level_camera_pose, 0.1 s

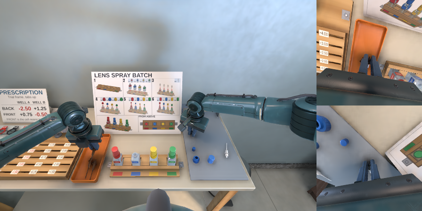R 161 535 430, 7 99 10, -84 1 55, 10. L -262 500 331, 0 99 11, 100 0 2, 9. Base. Head 0 40. Camera 1362, 0 64 76, 100 0 0
R540634357507599510416501555010 L434625333500599511600500502009 B500500500 E500500

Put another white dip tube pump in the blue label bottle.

R540626357507599510416501555000 L435629333500599511600500502000 E499500
